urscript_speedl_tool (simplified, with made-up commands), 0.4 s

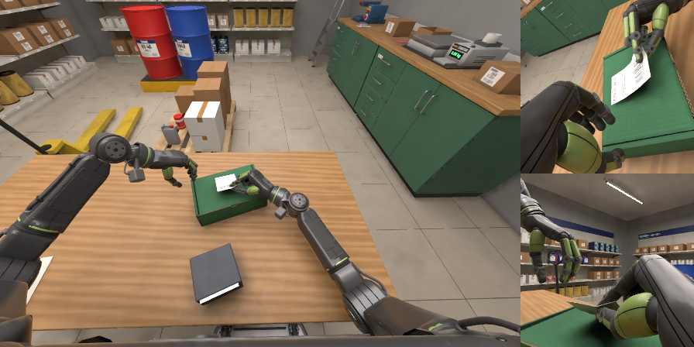R -91 497 388, -91 41 10, -26 -73 64, 0, tips 15 42 123, 17 50 125, 6 45 63, -10 43 56, -22 42 51. L -245 463 386, 6 100 3, -78 6 -62, 31, tips 15 -24 124, 21 -70 126, 4 -70 126, -13 -71 122, -27 -72 109. Base. Head -1 48. Camera 1418, 0 74 67, 100 0 0

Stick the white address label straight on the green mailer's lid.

right: speedl(in_tool([0.001, 0.000, 0.000, 0.00, 0.00, 0.00]), a=5)
right: rq_move(255)
right: set_thumb([0.000, 0.000, 0.000])
right: set_index([0.000, 0.000, 0.000])
right: set_middle([0.000, 0.000, 0.000])
right: set_ring([0.000, 0.000, 0.000])
right: set_little([0.000, 0.000, 0.000])
left: speedl(in_tool([0.012, -0.210, 0.053, -0.10, 0.00, 0.02]), a=5)
left: rq_move(173)
left: set_thumb([0.000, 0.000, 0.000])
left: set_index([0.000, 0.000, 0.000])
left: set_middle([0.000, 0.000, 0.000])
left: set_ring([0.000, 0.000, 0.000])
left: set_little([0.000, 0.000, 0.000])
set_base([0.000, 0.000, 0.000])
set_head([0.00, 0.00])
